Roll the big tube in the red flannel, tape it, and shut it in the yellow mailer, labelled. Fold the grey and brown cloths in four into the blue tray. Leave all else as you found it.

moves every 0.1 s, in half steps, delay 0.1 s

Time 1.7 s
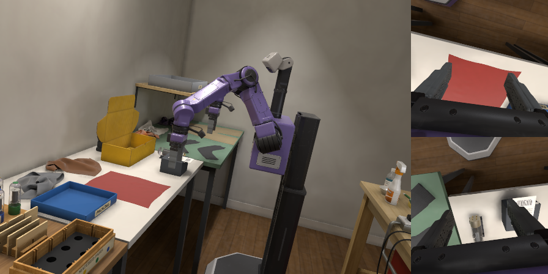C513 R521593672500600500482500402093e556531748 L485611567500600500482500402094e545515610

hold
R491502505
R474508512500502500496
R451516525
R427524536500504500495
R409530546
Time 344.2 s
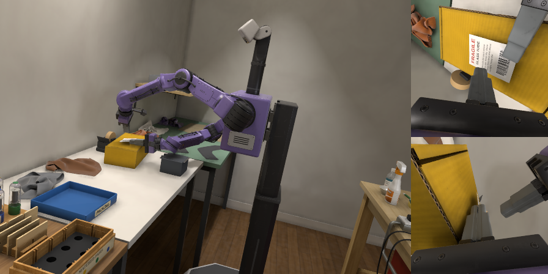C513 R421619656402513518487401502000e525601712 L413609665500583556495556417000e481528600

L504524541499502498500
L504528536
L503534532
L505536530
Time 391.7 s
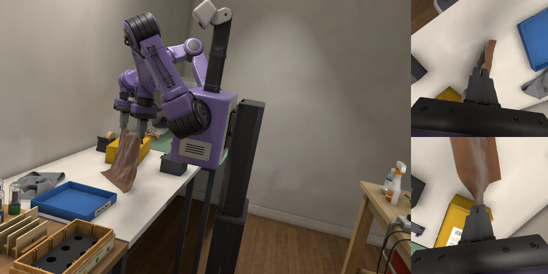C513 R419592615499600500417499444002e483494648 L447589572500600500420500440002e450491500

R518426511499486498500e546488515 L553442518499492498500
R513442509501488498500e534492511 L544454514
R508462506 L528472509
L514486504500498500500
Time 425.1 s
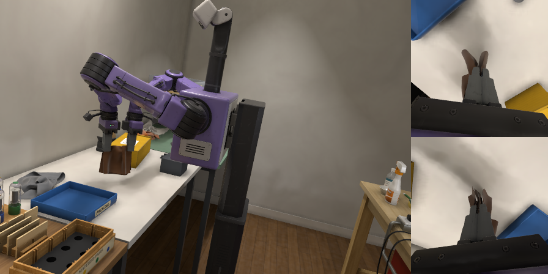C513 R434609582498600496551498414003e461533661 L412609571503600501446501584004e423526493

R468498407491524498500e453500426 L456498423491526498500
R468498407491524498500e457500425 L457498425493526498500
R468498407491526498500e461502424 L456498423491526498500
R468498407491526498500e465504423 L456498423493528498500
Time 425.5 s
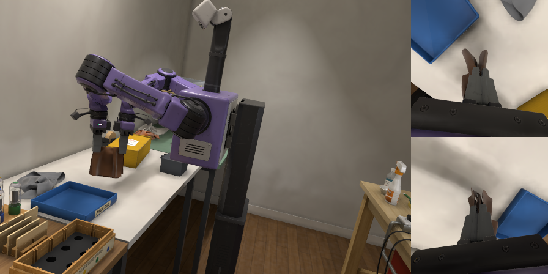C513 R429609568499600493540494408003e454533650 L405609560505600496458505591004e423527485

R466498406491526498500e468502422 L456498423491528497500
R466498406491524498500e471508423 L456498423493526496500
R466498408493524498500e474508420 L456498423491526497500
R468498407491524498500e478508419 L456498423491526498500
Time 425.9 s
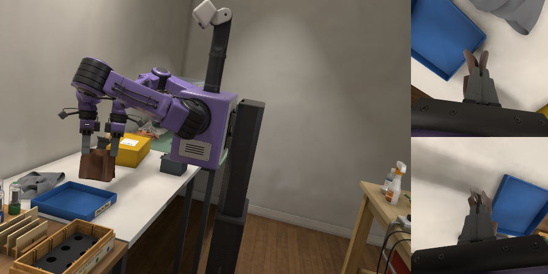C513 R423608552499599489525490404003e447533634 L398608547505599491474510596004e424529476

R470498407491526498500e482506420 L459498425491528498500
R478500404490528501500e486508425 L470498426491528498500
R488500403488528501500e489508428 L485498427489528499500
R496502401486530502500e493510433 L495500426485530500500
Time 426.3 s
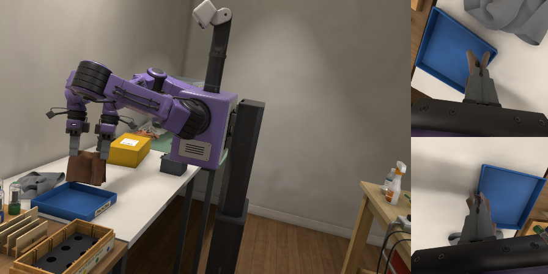C513 R419608538498599485512486402003e445534622 L392608535505599486488514598004e426531470

R498502401486530502500 L502500429485530500500
R500500400484530501500e498510430 L502502429485530500500
R498500401484530501500e499518434 L502502429485530500500
R500500400484530501500e502520435 L500500429485530500500
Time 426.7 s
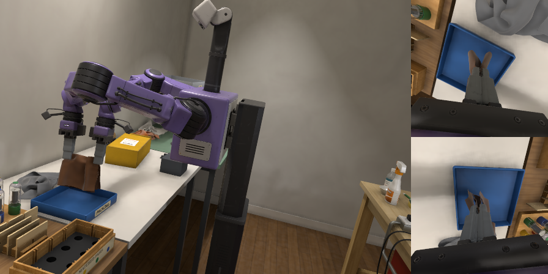C513 R419608524496598480499480402003e444535614 L392608525502598480501520598004e428531465

R498502402484530503500e505518432 L500500429484530501500
R500502415486526502500e507514438 L500500437486526502500
R500500429488522503500 L501500448488522501500
R498500452492514502500 L502500466
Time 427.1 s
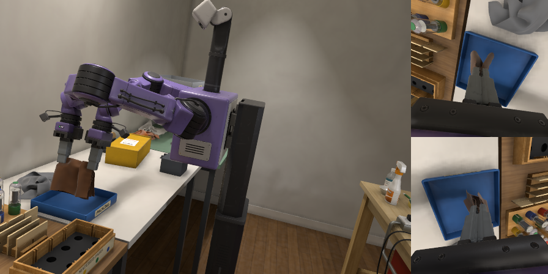C513 R419609509492596473484472405003e445538603 L392608514498596472516528595004e431531459

hold
L500500494
hold
hold
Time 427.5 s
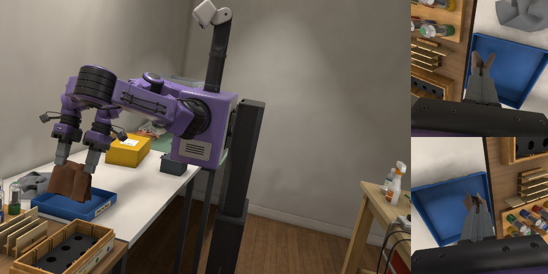C513 R418609503489595471478469407003e446538599 L392608510496595469522531593004e432532456

hold
hold
hold
hold
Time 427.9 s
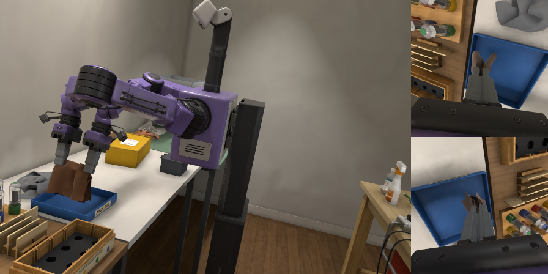C513 R418609503489595471478469407003e446538599 L392608510496595469522531593004e432532456

hold
hold
hold
hold
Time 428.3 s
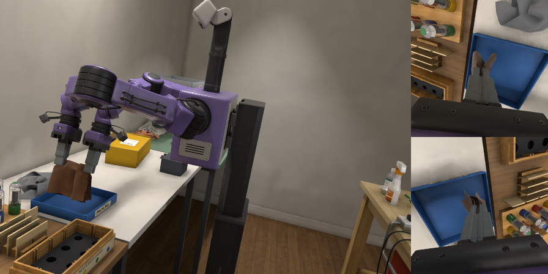C513 R418609503489595471478469407003e446538599 L392608510496595469522531593004e432532456

hold
R502506499498500501500 L500506500498502501500
R502514499496500501500 L502516499496502501500
R503528497494500500500 L503528497494502502500
R503536497490500501500 L503536497490500503500
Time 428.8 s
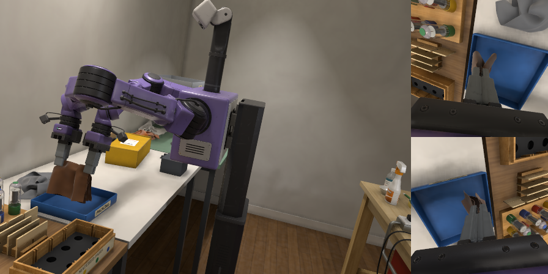C513 R418610503489595470478468408003e446539599 L392609510496595468522532592004e432532456

R502540493484500503500 L502538493484500503500
R499538490479502506500 L499536490478500504500
R498530492477502507500e491526528 L498530492476500505500
R501526498476500505500 L499526498477500507500
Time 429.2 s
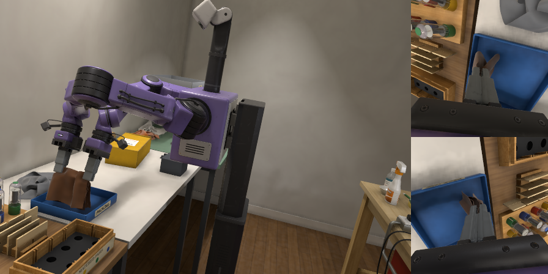C513 R419616502487592463479461411003e445541601 L392615509494592461522539589004e430533460

R504522513480500504500 L503524512483500505500
R507520525486500502500 L507522525487500504500e476510547
R509520537490500503500 L508520535490500503500
R510522541492500502500 L510520541492500502500
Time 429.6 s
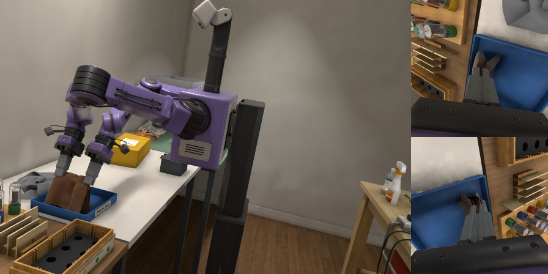C513 R419619504485587454479452415003e444544606 L392619510492587452520548585004e426533466

R510524541 L511522543
R512524540494500502500e497506540 L510524541496502501500
R510524541e499510544 L510524541496500501500
R511526538496500499500e499510540 L511526538496500501500
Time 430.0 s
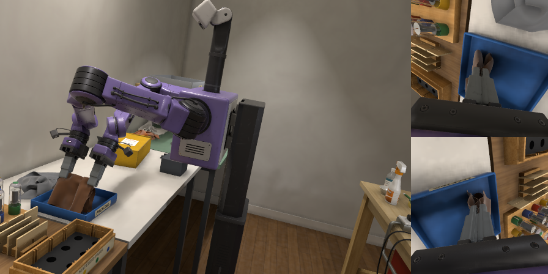C513 R421623510484586451480449417003e443544613 L394622516491586449520551584004e423535474

R509530537e500514534 L509528537496500501500
R508534533e500514529 L510534535
R507536531498500501500 L509536531
R508538527 L507538529
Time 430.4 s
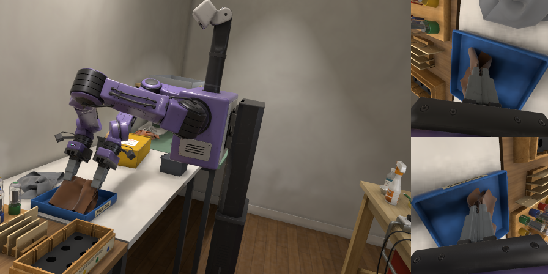C513 R422628516485585450480447417003e443547620 L395628523491585448520553582004e421538482

R508540527 L505540525
R505540524 L505542525
R506544521 L506544521
R505544517 L505544517
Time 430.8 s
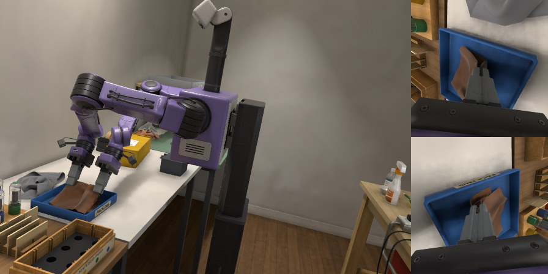C513 R423633520484585449480447418003e443548621 L396633526491585448520553582004e420540486

R504540513 L504538513e496532514
R503532512 L503530510e497524511
R502520508 L502520506e498520507
R501510504 L501510504
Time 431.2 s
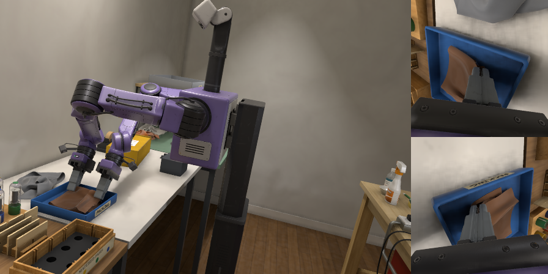C513 R424640522484585449480447418003e443552622 L397639528491585448520553582004e419545490

hold
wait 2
R501502502502500499500 L501502502502500499500
R501504504504500499500 L501504504504500499500
R502506506506500498500 L502506506506500498500
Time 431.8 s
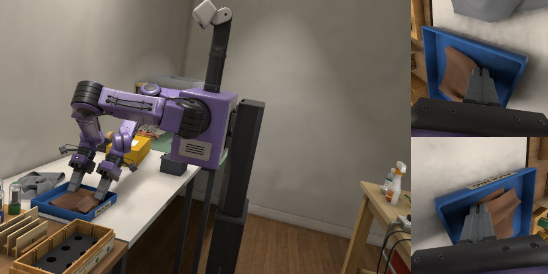C513 R424640522484585449480447418003e443552622 L397640529491585448520553583004e419546490

R502508506506500498510 L502508506506500498510
R501506504508500498506 L501506504508500498506
R501504502510500499508 L501504502510500497514
R501500504516500497500e498490480 L501500504516500497500
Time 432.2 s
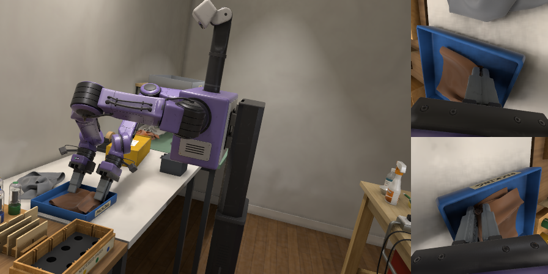C513 R424641523485587452479450416013e443552621 L397641530492587451520549584004e419547488

R502498508522500496500 L502498508522500496500
R504494513527500494500 L504494513527500494500
R505488517531500493500 L503488518531500493500
R503480518531500493500 L503480518529500493500
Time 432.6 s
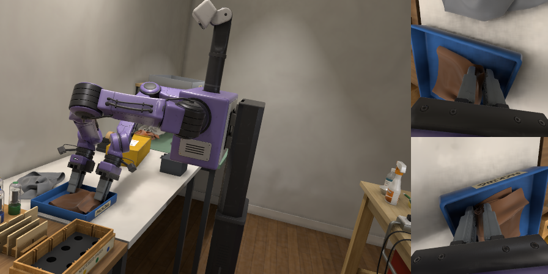C513 R424641524487591461479459412017e443550618 L397641531493591459521541589018e419547484

R505468515527500492504 L503470516527500494504
R504452513523500493500 L504452513523500493500e513488452
R503438512519500494500 L504438513519500494500
R503438510515500495500e505462494 L502438508515500495500
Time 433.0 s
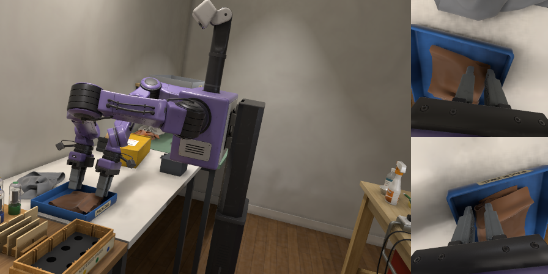C513 R424637526490596475477473406021e443544613 L398637533497596473522527594022e421546476

R503446503512500497505e505468496 L501446504510500497504
R502448499508500498500e504474493 L499450498508500498500
R499446496508500498500e506470492 L499446496508500498503
R498440494508500498500e505472490 L498440494508500498500
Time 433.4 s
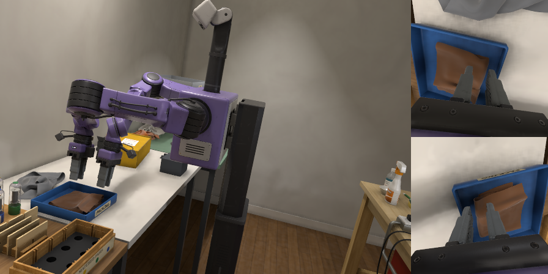C513 R425628527492598482477480405026e444539612 L398628534499598480523520595026e423542471

R498438494508500498503 L500438494508500498500
R500444494508500498500 L498444494506500498500
R499456496 L501456496506500498500
R499472496 L499472498
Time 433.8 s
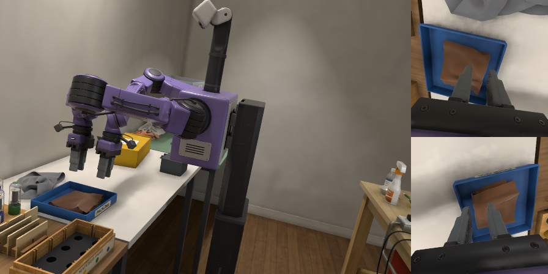C513 R425619527493599485477484404029e445534611 L398619533499599484523515596029e425538467

R499486498502500499500
hold
L500498500
hold
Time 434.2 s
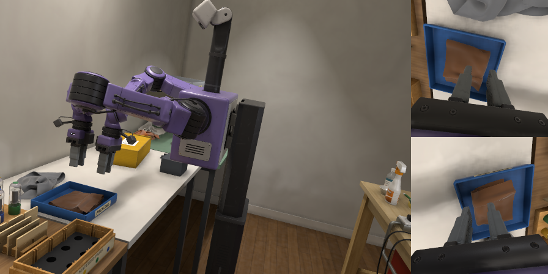C513 R424616526494599487477486404029e445532610 L398615533500599486523514596029e426537465

hold
R504496520502496499503 L505502494502500499507
R508490541506490498505e501490533 L511506486504500501517
R515482573510484497500e504480557 L518510476507500502500
R522476596513478496508e508478575 L524514468507500504508
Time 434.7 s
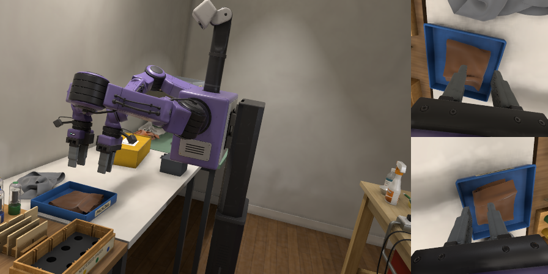C513 R425615528494599488478487403029e445531612 L398616532500599487523513596046e427537464

R527472613515476495500e513474586 L529516464509500503500
R529472621515474494503e519472592 L533520465509500502507
R528472623515474494500e524474595 L537524468508500500500
R527474626515474494500e528478596 L539526470506500500506
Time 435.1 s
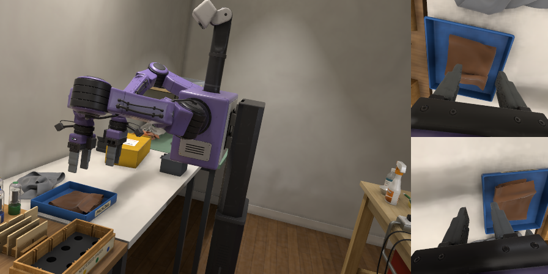C513 R428611543497600494489493401040e447528624 L402618527498600491523509597061e431539456

R523478627511474495500e535484602 L540528472506500498500
R519482626508474498500e541492609 L542528473506500498507
R515486627504476499500e548502613 L542528473
R513488628502476499500e557508615 L542528473506500498507
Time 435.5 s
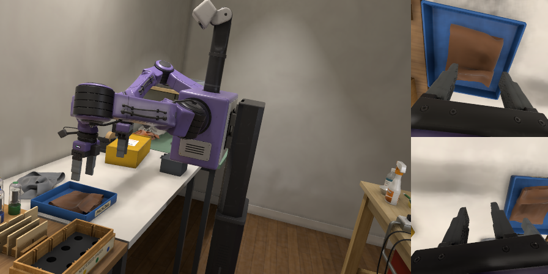C513 R432608562499600499503499400040e452525640 L408622523498600495523506597074e435542450

R513490628502478499500e566508612 L540526474
R513490628501478498503e574514608 L540528474506500498506
R512488626502478499500e581518603 L542528473506500498500
R512488626502476499500e588522599 L540530474
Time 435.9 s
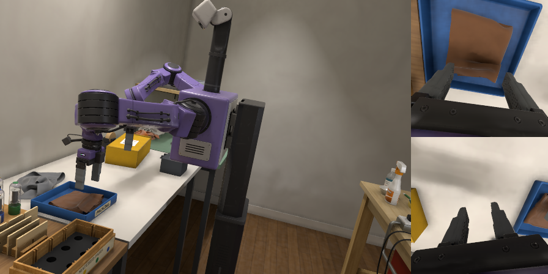C513 R433606582499600499515499401043e461526657 L414626519499600497523503597087e439545444

R513488628502476499500e594526593 L531534478504500499500
R512490624502478499500e596528584 L521540486
R511492609502480499500e586528566 L512540492
R509494587502484499500e571524550 L505536496
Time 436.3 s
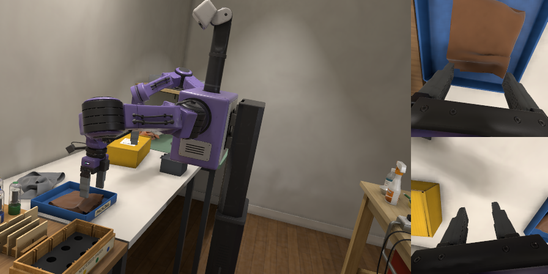C513 R435604601499600499527499404043e475530673 L420631515500600500523500597087e444548440

R506496557 L500528500
L496522499
L494520500
L492522500
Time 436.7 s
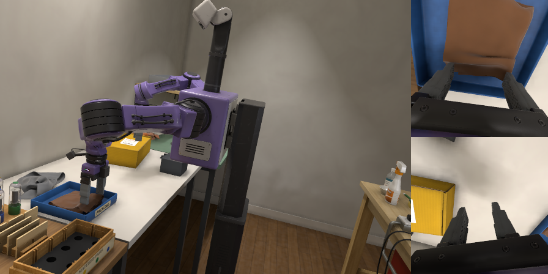C513 R436603612499600500534500406043e485533679 L420637515500600500523500597087e443549441

L490526503
L488526503
L490524503
L492518502
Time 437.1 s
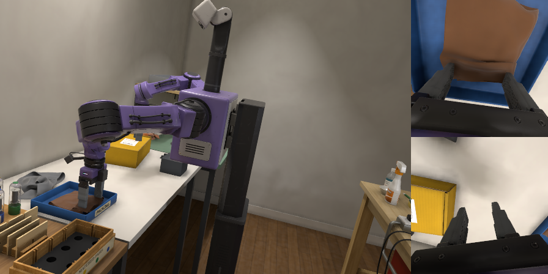C513 R436603612500600500534500406043e485533679 L419640515500600500523500597087e441550442

L494512502
R500500500
hold
hold
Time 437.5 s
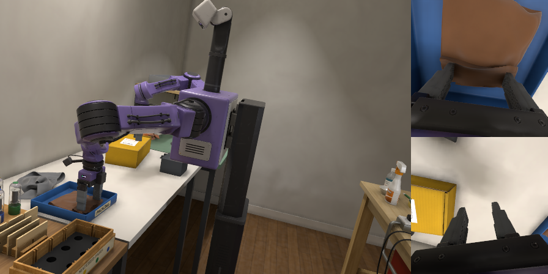C513 R436603612500600500534500406043e485533679 L418642515500600500523500597087e440551443

L498482501500496500497e508500491
L496460501500492500495
L492432500500482500500
L486412502500474500495
L473412508500464500500
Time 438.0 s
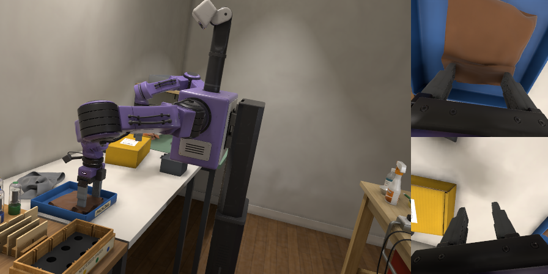C513 R436603612500600500534500406043e485533679 L417638515500600500520500598082e441550442

L462424511500456500495
L452436514500450500500
L446442514500448500495
L444444515500448500500
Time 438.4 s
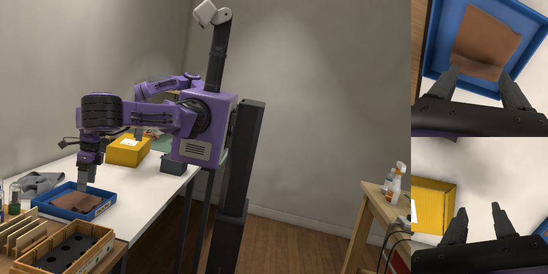C513 R436603612500600500534500406043e485533679 L411624517500600500495500600067e441544443

L444446515500448500495e482478522
L448454515500446500500
L453466516500446500495
L455478516500446500500
